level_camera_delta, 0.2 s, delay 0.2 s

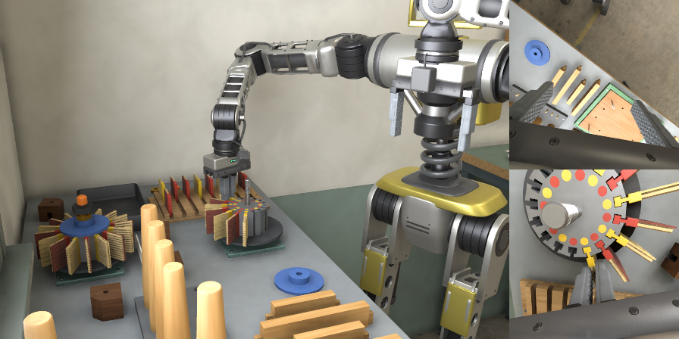R -66 497 1223, 0 100 0, -74 0 -67, 6. L 281 227 832, 0 100 0, 69 0 -73, 110. Base. Camera 585, 0 32 95, 100 0 0

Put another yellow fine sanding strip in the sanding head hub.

R500500500500500500494 L499498500 B500500500
